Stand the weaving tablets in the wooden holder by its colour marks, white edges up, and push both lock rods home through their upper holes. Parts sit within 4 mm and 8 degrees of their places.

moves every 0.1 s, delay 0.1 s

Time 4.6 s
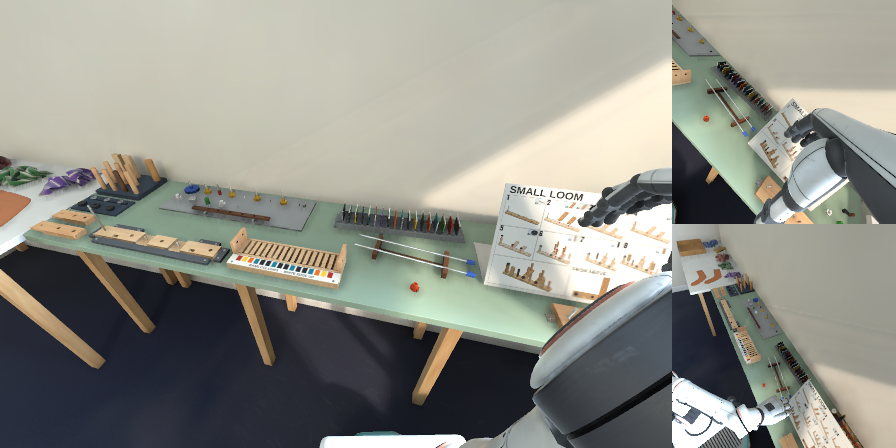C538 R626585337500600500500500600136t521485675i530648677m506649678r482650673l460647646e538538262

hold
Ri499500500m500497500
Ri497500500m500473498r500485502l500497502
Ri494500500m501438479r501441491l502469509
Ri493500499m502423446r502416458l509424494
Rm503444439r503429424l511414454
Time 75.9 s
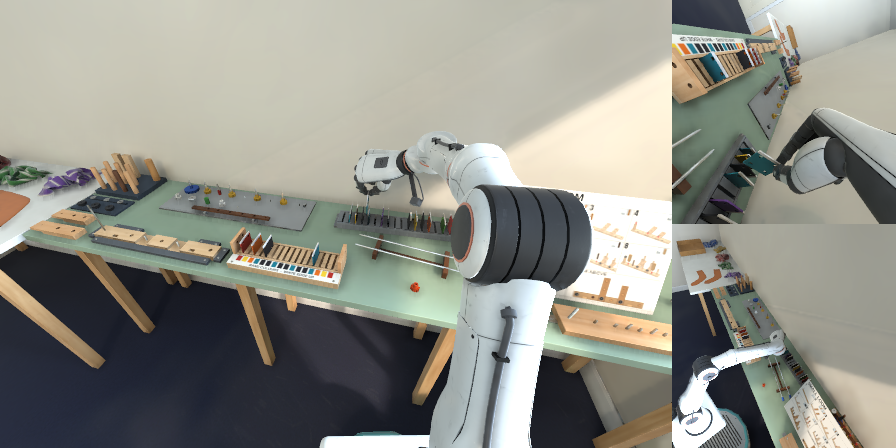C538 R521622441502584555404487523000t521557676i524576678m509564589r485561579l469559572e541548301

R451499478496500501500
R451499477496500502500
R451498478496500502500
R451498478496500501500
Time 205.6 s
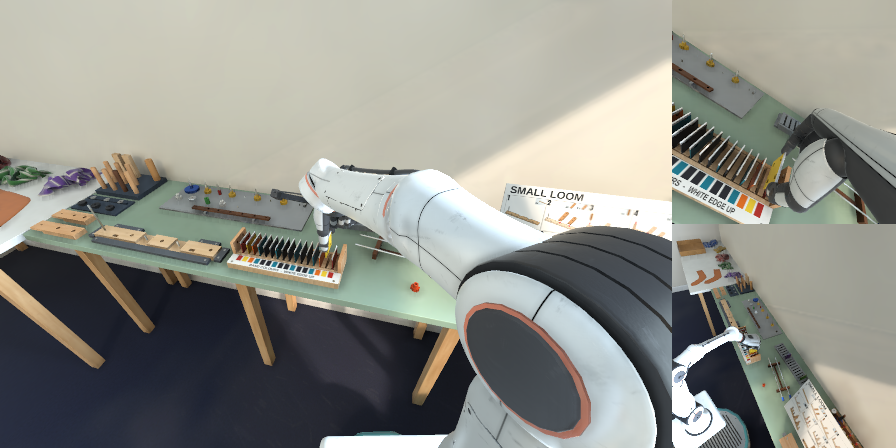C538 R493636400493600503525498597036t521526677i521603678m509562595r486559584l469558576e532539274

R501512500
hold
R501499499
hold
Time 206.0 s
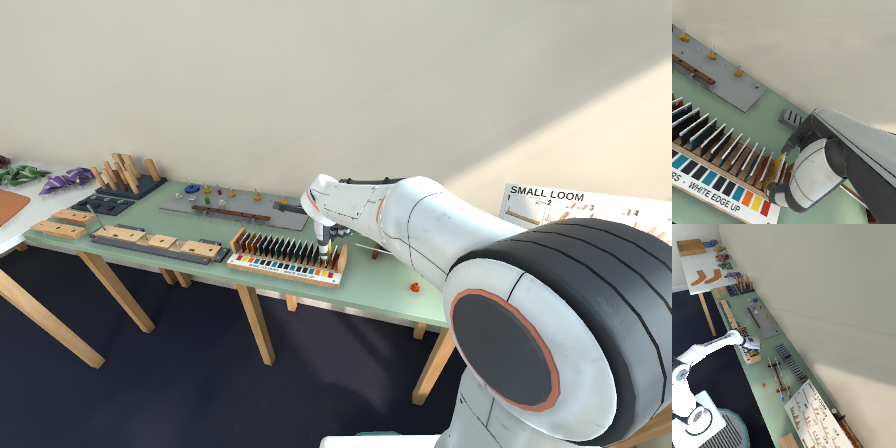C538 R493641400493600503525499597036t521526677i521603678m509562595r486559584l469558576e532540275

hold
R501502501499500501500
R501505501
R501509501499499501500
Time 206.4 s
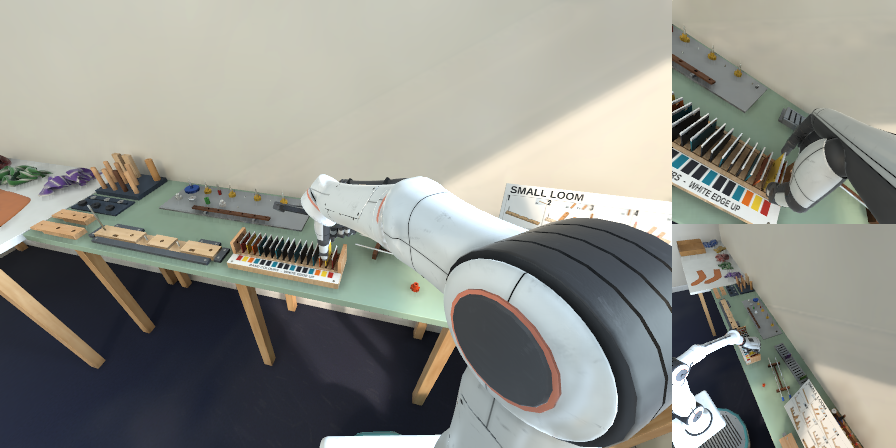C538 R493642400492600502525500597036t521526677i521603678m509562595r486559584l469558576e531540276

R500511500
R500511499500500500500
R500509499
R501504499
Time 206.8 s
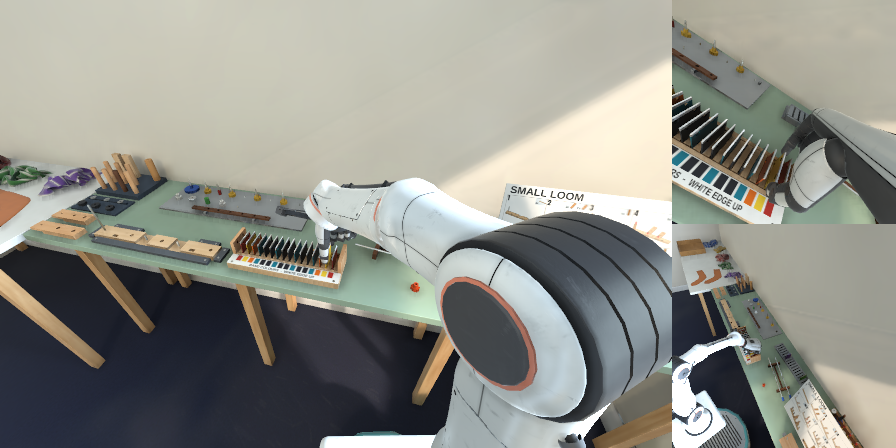C538 R493647400492600502525500597035t521526677i521603678m509562595r486559584l469558576e531540278

R501501499
hold
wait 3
R501499500
hold
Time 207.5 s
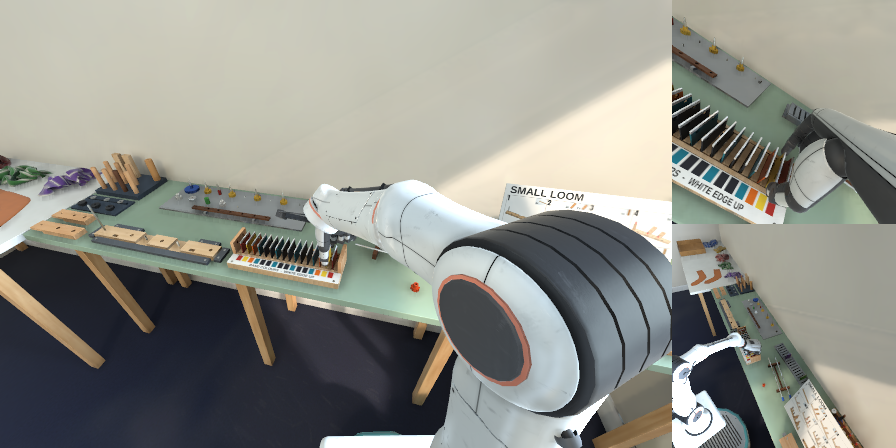C538 R493648400492600502525500597036t521526677i521603678m509562595r486559584l469558576e531540278

Rt499507499m500500499
R501499499
hold
Rt500505500i501495500
Rt500502500i500498500
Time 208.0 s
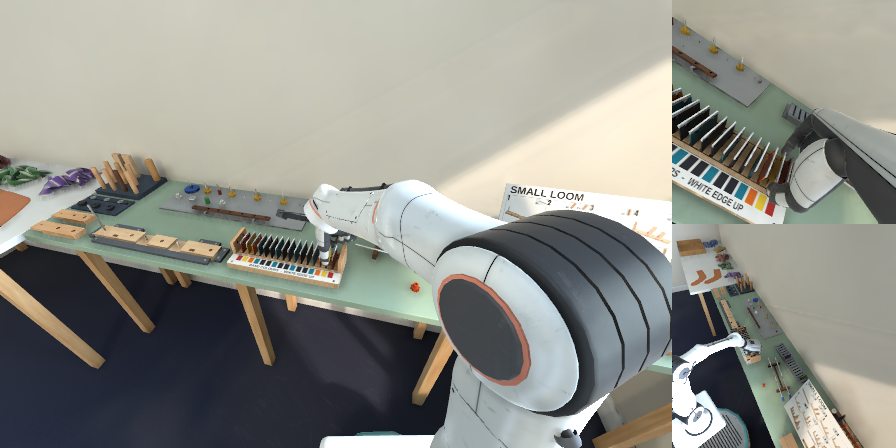C538 R493648400492600502525500597037t520525677i521604678m509562594r486559584l469558576e531540278

Rt500499500i500501500
Rt500499500
Rt500498500i500502500
Rt500497500i500502500
Rt500494500i500507500m500500502r500499502l500499501
Rt501491500i501511500m500499506r500498504l501498504
Rt501495500m500500508r500499507l501498504
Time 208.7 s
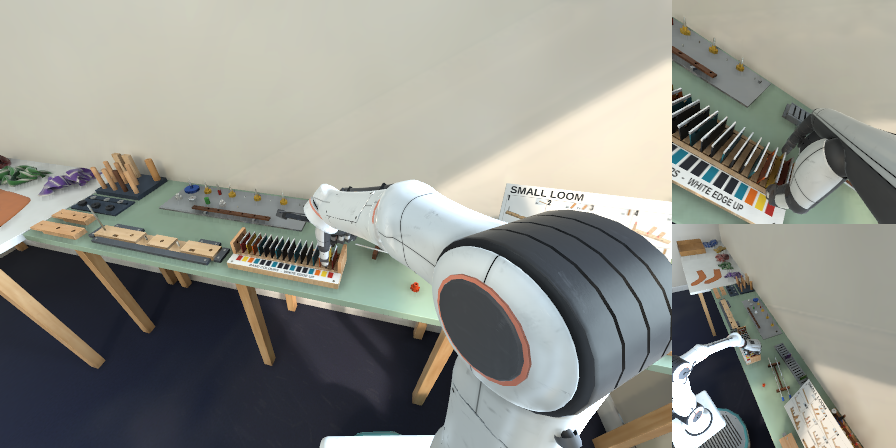C538 R493648400492600502525500597044t520520677i521609678m509562595r486558585l469558577e531540278

Ri500505500m500500508r500499506l501498504
Rr500500503l501499504
Rm500500503r500500503
Rl500500502
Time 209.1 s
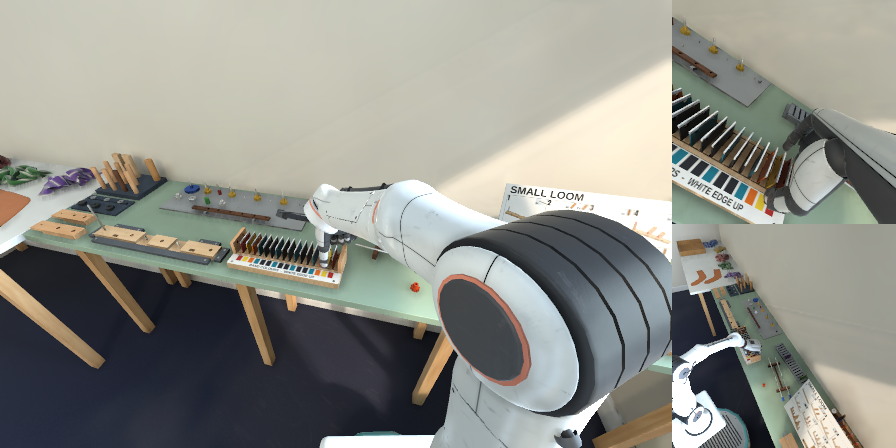C538 R493648400492600502525500597051t521517677i521616678m509562604r486557591l470555582e531540278

Rr500500502l500500502
hold
hold
R501497499
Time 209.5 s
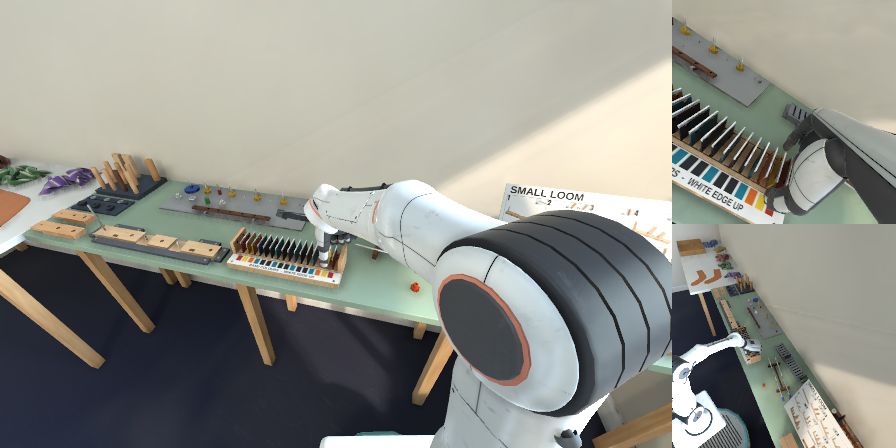C538 R493648400492600502525500597051t521517677i521616678m509562605r486557594l470555585e531540278

R501488499
R501478499
R501471499
R501469499
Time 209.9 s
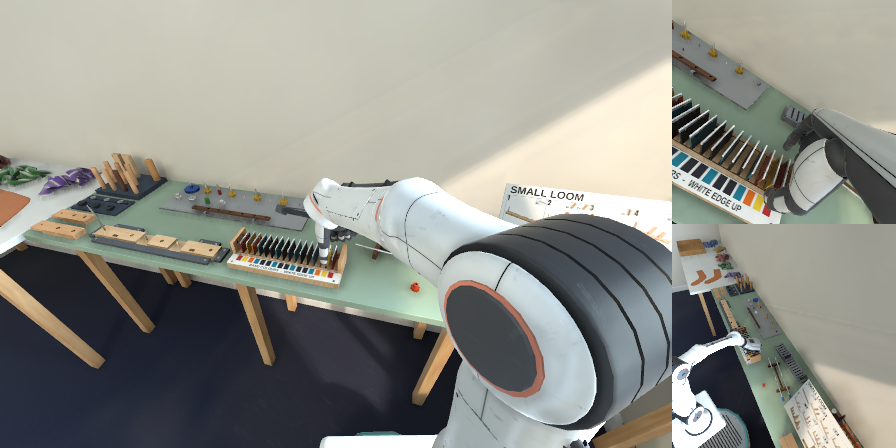C538 R493641400492600502525500597051t521517677i521616678m509562605r486557594l470555585e532540275

R500471500
R500477500
R500487500
hold
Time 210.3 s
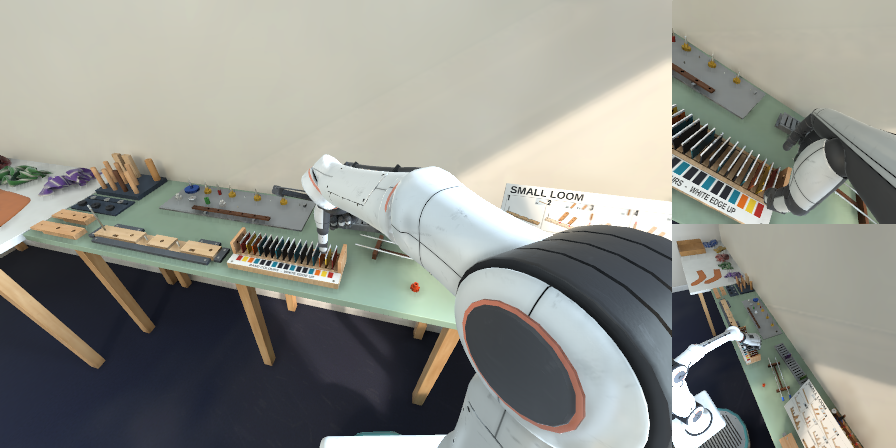C538 R493630400492600502525500597051t521517677i521616678m509562605r486557594l470555585e533539273

R501499499
hold
hold
Rt500497501i500505501
Rt500487501i500515501
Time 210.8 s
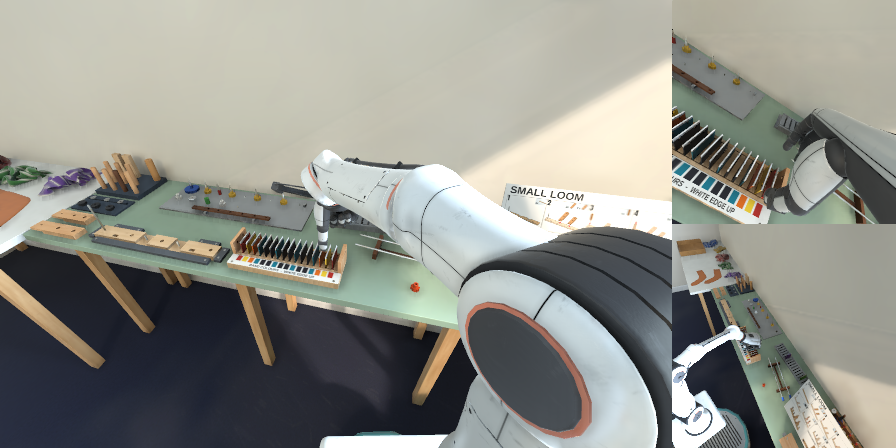C538 R493630400492600502525500597052t521516677i521618679m509562605r486557594l470555585e533539272

Rt500480501i500523500
Rt501477499i501521498
Rt501480497i501515497
Rt500488497i500509498
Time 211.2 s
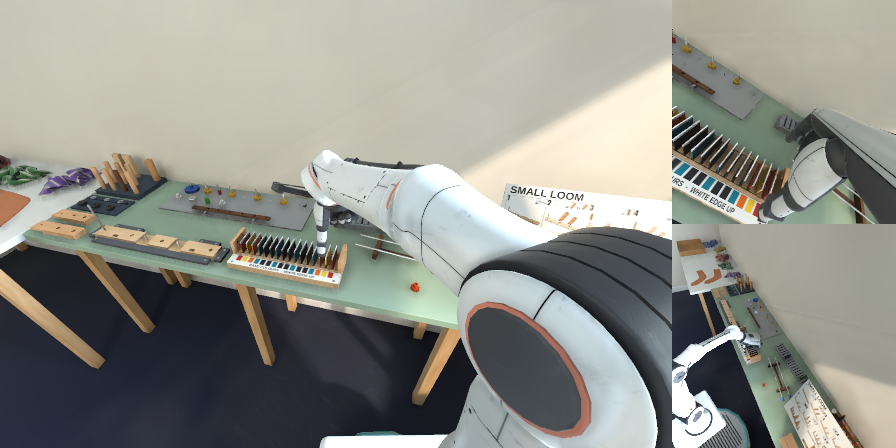C538 R493630400492600502525500597091t522490677i522643678m509562605r486557594l470555585e533539272

hold
hold
hold
R507499500t500507501i500491502
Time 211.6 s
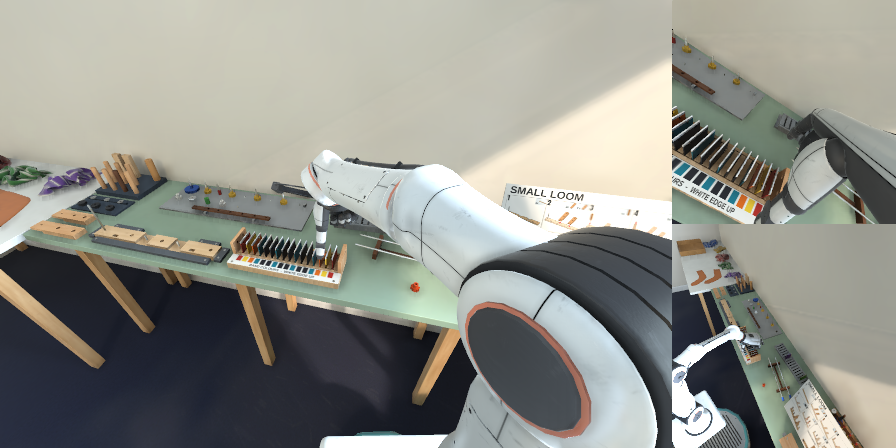C538 R493630400492600502525500597099t521484675i521648676m509562605r486557594l470555585e533539272

R514498502499501501500t500513502i500486502
R518498502t500516501i500483501
R520498502499502500500t500513500i500488500
R523498503498502500500t500510500i500489500
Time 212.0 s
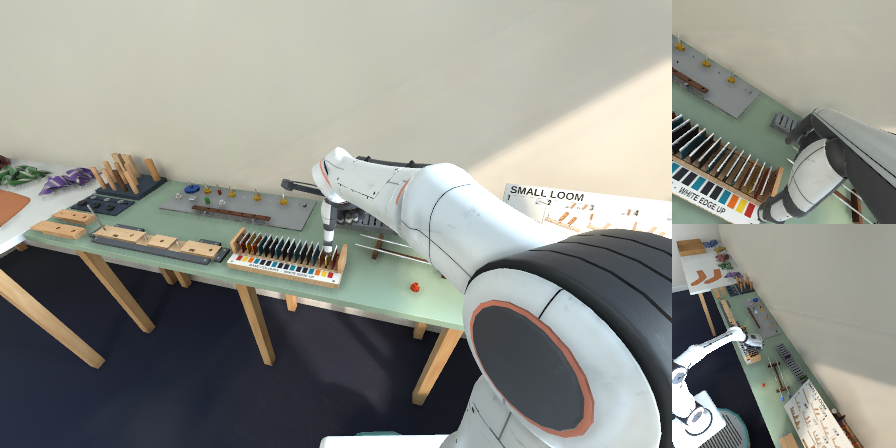C538 R500630401491600501526502596073t522501677i521630678m509562605r486557594l470555585e534539272

R528497504498502501500t500511500i500487500
R530498504498502501500t500513500i500488500
R530499503498502500500t500511500i500488496
R529499504498502500500t500509499i500488487
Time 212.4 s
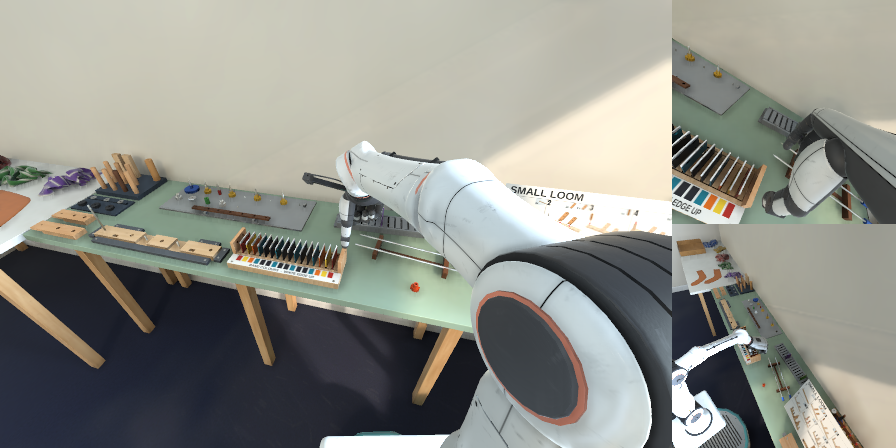C538 R512629403490599498529505596052t522515677i521614677m509562605r486557594l470555585e535539272

R530499504498503501500t500509493i502488480
R530499504t500510486i502489484
R530499504498502500500t500508485i502490491
R529499504498502500500t500503491i501490498
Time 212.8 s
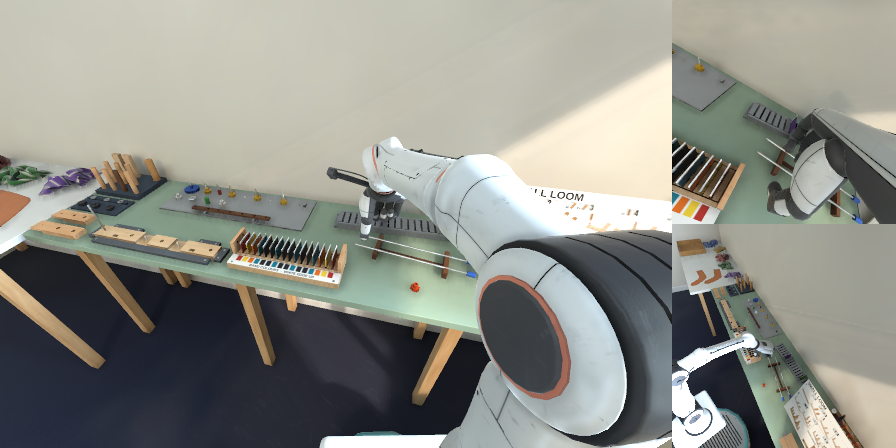C538 R525629405489599495532509594031t522528664i523598657m509562605r486557594l470555585e536539274

R529499504498502501500t501506490i501490499
R530499503498503501500t502511493i500495500
R530499504t502511495i501495500
R530499504499502500500t501508499
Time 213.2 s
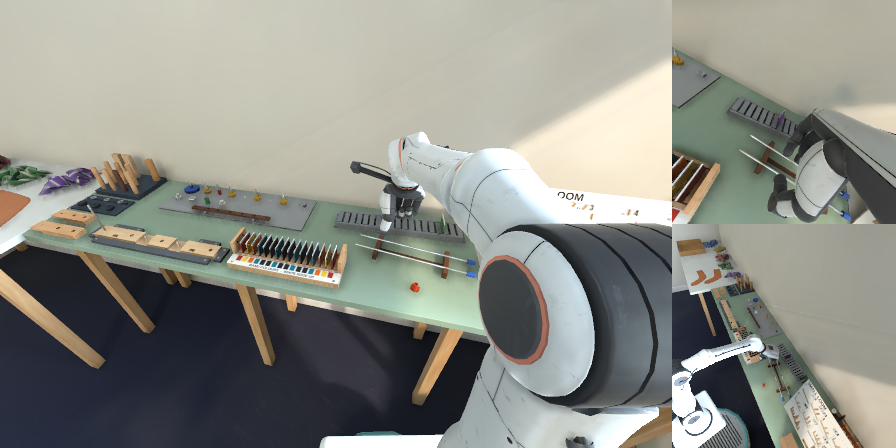C538 R538629407487599492535512593017t524538655i525590657m509562605r486557594l470555585e538540277

R530499504498502500500t501506500
R530500503498503500500t500498500
R530499504498503500500t500501498i500495498m500500499r500500499l501501499
R529499504498502501500t500501500i500499500m499500501r500500501l501500500
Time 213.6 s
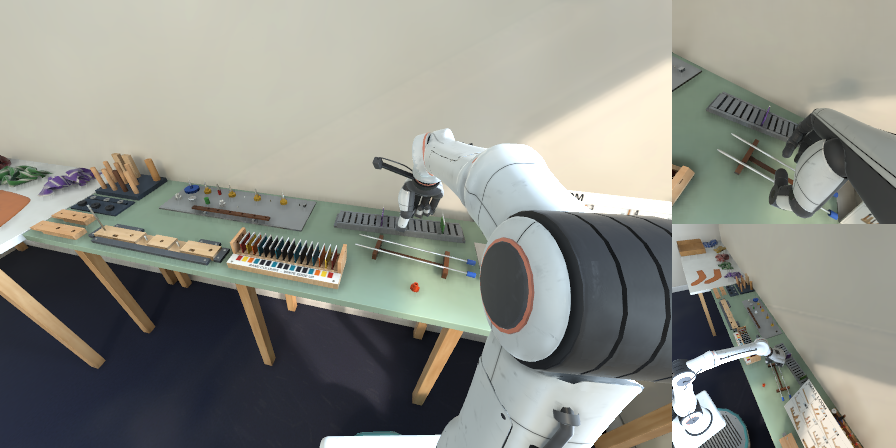C538 R551629408485598490538515591012t524541654i525586656m509562605r486557594l470555584e540541282

R529500504499502501500t501506500r500500501
R529500503499502500500t501504500i500499500m500500501r499500500
R528500503498502500500t501508498i501493497m500500496r500500496l500501497
R523501503t499500500i499500500m500501500r500500499l500501500
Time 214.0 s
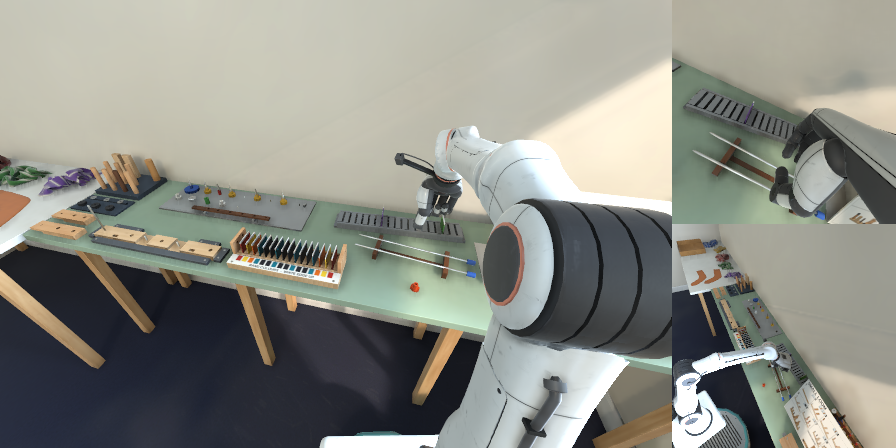C538 R564629410484598487541518590005t525547654i526584656m509562604r486557593l470555584e543542287

R519505502499501501500t499500501i499503501m500500501r500500501l500500501
R516507501499502500500
R514509501
R509512501500501500500
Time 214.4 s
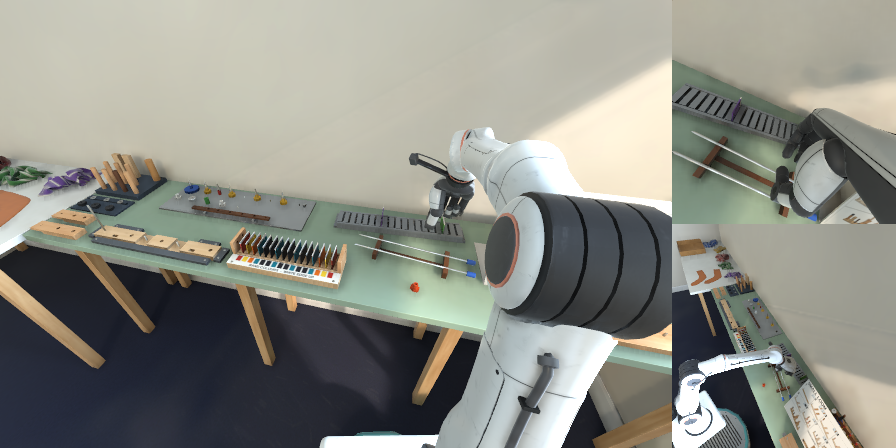C538 R571632411483597486542520588006t524547655i525586657m509562605r486557594l470555585e545544290

R505517500
R503519500
R502517499
R501518499
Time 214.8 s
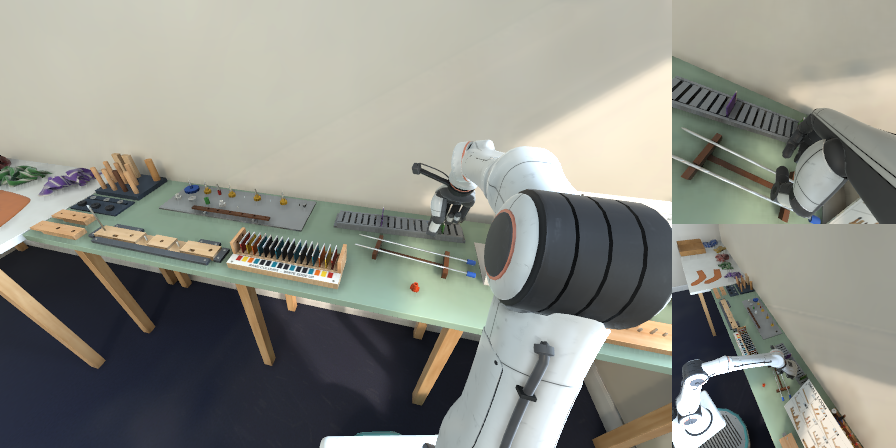C538 R573640411482597486542521588006t524547655i525587657m509562605r486557594l470555585e546545293

R500517499
R500516499
R500513499
R500512499
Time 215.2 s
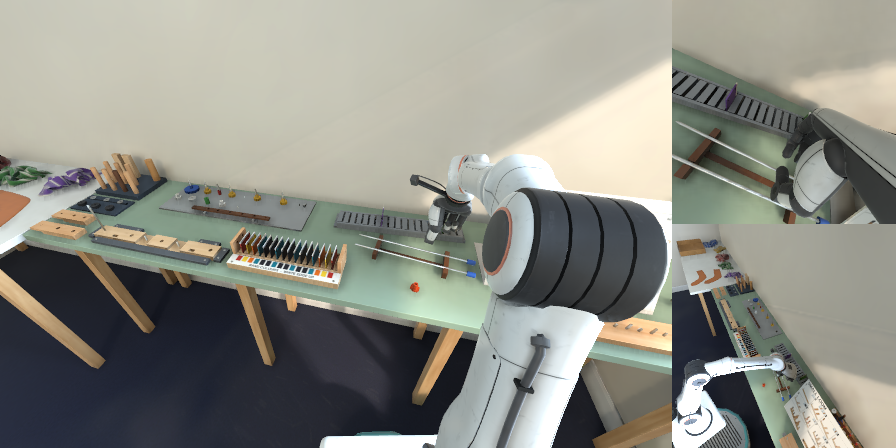C538 R573648412482597486543521588006t524547655i525587657m509562605r486557594l470555585e547545294

R500511499
R500506499
R500501499
hold
